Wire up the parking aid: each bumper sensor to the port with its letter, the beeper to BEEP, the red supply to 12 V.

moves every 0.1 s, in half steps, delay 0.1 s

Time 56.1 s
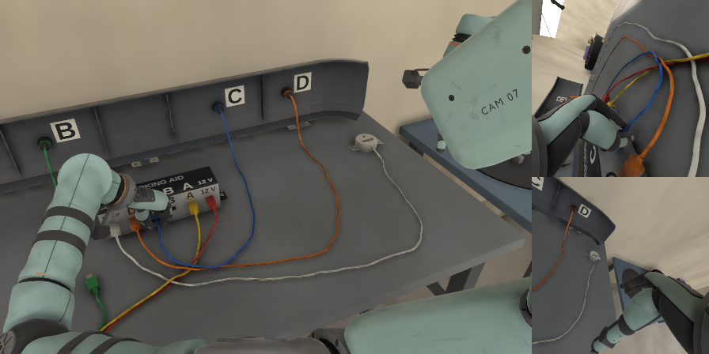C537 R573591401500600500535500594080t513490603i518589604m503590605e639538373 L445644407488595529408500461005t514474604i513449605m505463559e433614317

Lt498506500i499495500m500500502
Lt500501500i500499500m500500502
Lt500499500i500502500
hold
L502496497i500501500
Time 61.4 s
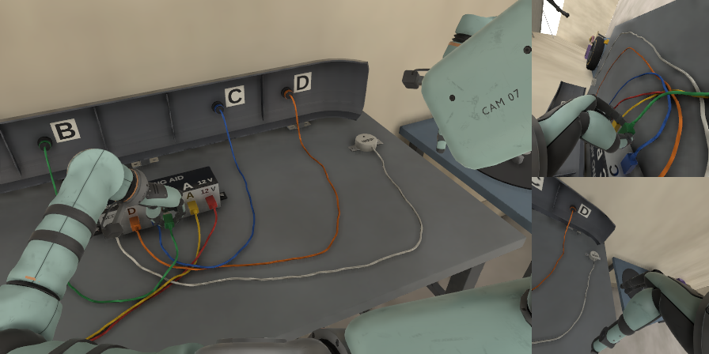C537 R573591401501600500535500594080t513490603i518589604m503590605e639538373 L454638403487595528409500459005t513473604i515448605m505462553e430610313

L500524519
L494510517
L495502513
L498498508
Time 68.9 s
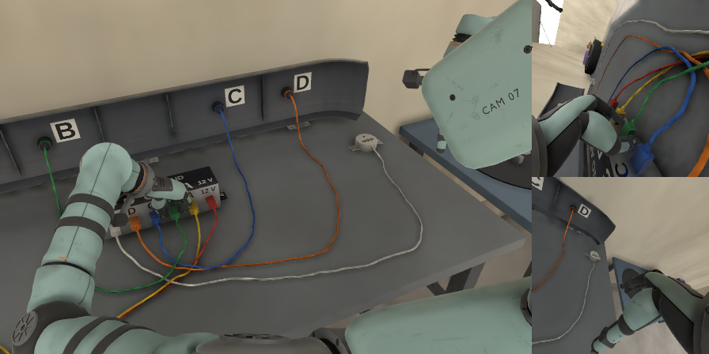C537 R573591401500600500535500594080t513490603i518589604m503590605e639538373 L452643414489594532406500466013t514478604i513443605m505463557e436614323

L504452489t499506500i500493500m500500502
L507436481t499510500i499490500m500501503
L513426470t499510500i499490500
L520420458i500493500m500500502
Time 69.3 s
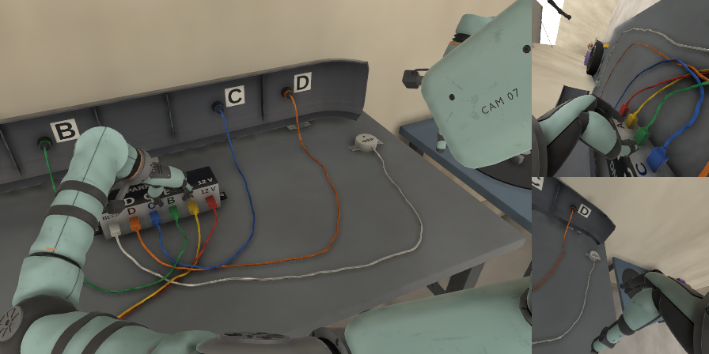C537 R573591401500600500535500594080t513490603i518589604m503590605e639538373 L453632411488594532406500466025t513487604i513434605m505464561e434610322

L522420452
L522428452
L517440459
L514452469
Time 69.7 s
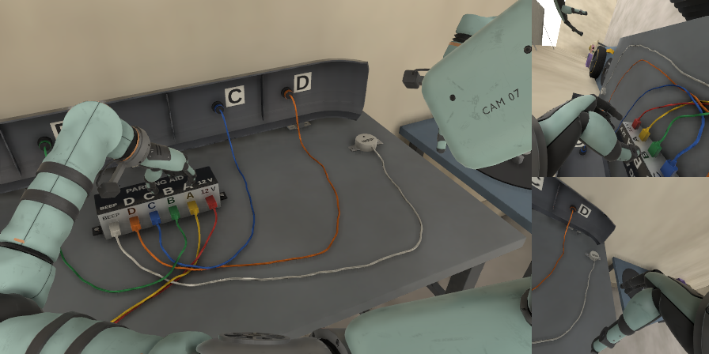C537 R573591401500600500535500594080t513490603i518589604m503590605e639538373 L458616402488594533406500466033t512492604i513429605m505463562e428601316

L510468480
L506482490
hold
L502496497
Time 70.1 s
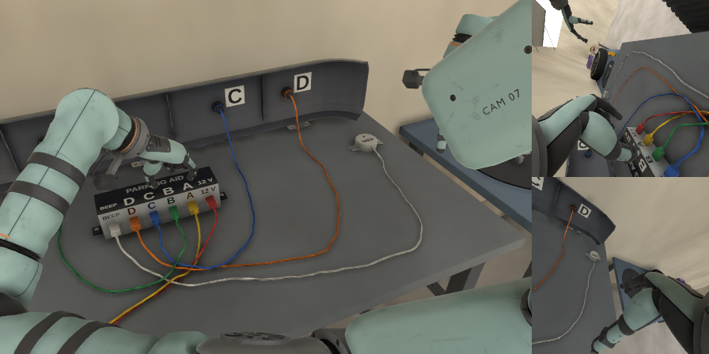C537 R573591401500600500535500594080t513490603i518589604m503590605e639538373 L459611398488594532406500466033t512492604i513429605m505463562e427596313

hold
hold
hold
hold
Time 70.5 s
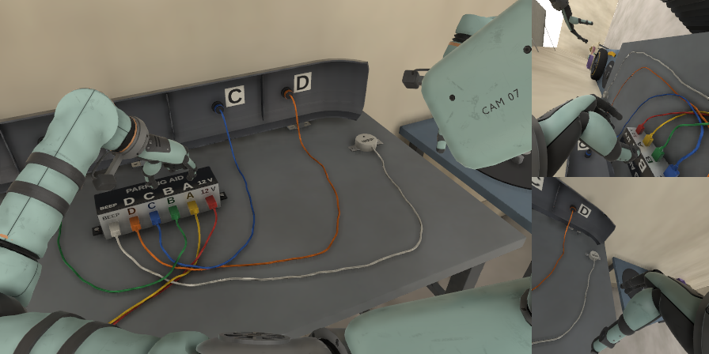C537 R573591401500600500535500594080t513490603i518589604m503590605e639538373 L459611398489594532406500466033t512492604i513429605m505463562e427596313

L503496499
hold
hold
hold
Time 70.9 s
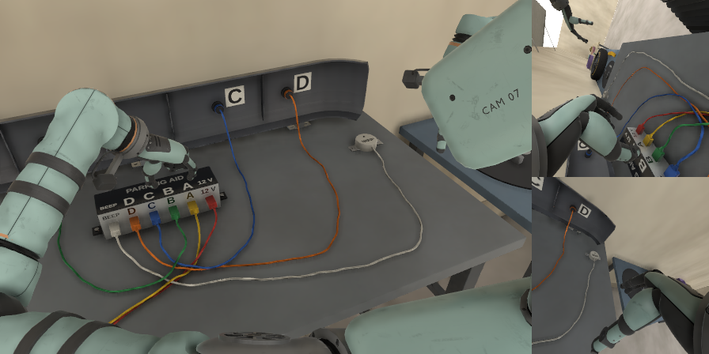C537 R573591401500600500535500594080t513490603i518589604m503590605e639538373 L459611398489594532406500466033t512492604i513429605m505463562e427596313

done
